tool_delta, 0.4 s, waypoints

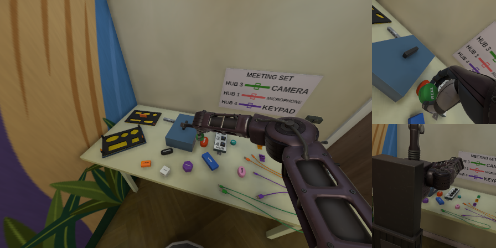R 77 476 463, 0 100 0, 30 0 95, 37, tips 13 13 104, 20 63 105, 5 62 105, -9 35 48, -18 35 43. Base. Camera 1395, 0 65 76, 100 0 0

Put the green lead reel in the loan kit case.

R498500500500500500485t501514498i499493499m500493498r500500500l500500500 B503516506
